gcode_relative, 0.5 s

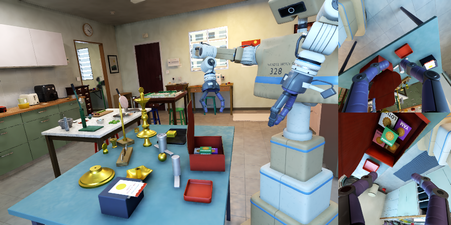R 391 -191 1055, 20 34 -92, -97 22 -13, 67, tips 0 -42 146, 0 41 146. L 491 189 1096, 20 -35 -92, 97 21 13, 22, tips 0 20 146, 0 -19 146. Base. Camera 1018 524 1277, -46 -86 -23, -87 48 -9

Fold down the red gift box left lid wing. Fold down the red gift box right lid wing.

T1 G91 G1 X-0.1 Y-1.3 Z-0.5 A0.0 B0.0 C0.0 S67.4
T2 G91 G1 X-0.1 Y-0.9 Z0.2 A0.0 B0.0 C0.0 S21.8
M100 (base) 8.6 13.2 -4.8
